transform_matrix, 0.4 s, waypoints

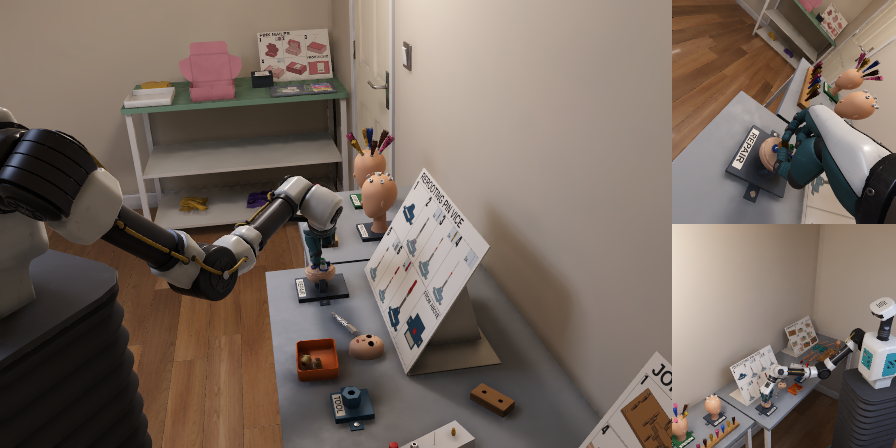R 623 -229 78, 6 2 -100, 81 58 6, 3, tips 18 34 106, 19 58 108, 7 45 63, -10 42 56, -22 41 51. Base. Camera -492 -878 778, 80 42 -42, 45 -89 -4
matrix: -0.585 0.809 0.056 0.623 0.811 0.585 0.020 -0.229 -0.016 0.057 -0.998 0.078; gripper: 0.003; thumb: 0.018 0.034 0.106; index: 0.019 0.058 0.108; middle: 0.007 0.045 0.063; ring: -0.010 0.042 0.056; little: -0.022 0.041 0.051
base: 0.000 0.000 0.000

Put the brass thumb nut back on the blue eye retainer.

matrix: -0.584 0.809 0.058 0.622 0.811 0.584 0.019 -0.229 -0.019 0.058 -0.998 0.073; gripper: 0.000; thumb: 0.018 0.037 0.104; index: 0.019 0.054 0.106; ring: -0.011 0.042 0.057; little: -0.021 0.041 0.051
